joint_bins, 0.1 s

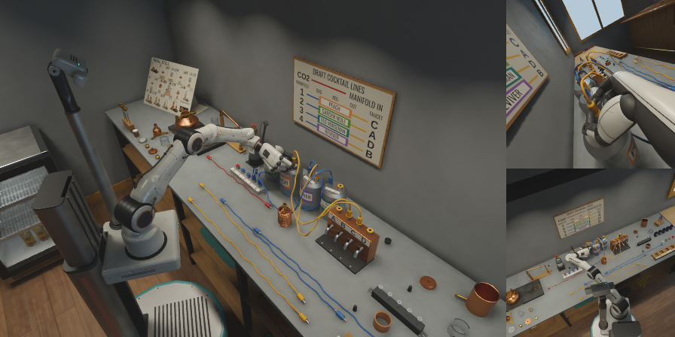R joints -41 59 62 -101 93 162, 809 296 997, 88 -10 -47, -10 -99 4, 1, tips 25 52 152, 26 86 158, 9 64 89, -15 61 80, -31 59 72. Torso joints 540. Base. Camera 358 -1015 2029, 13 78 -61, 98 -21 -6

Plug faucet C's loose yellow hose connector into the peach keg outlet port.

127 127 130 128 128 129 6 128 127 128 128 129 128 128 128 128 128 128 128 128 128 128 128 128 128 128
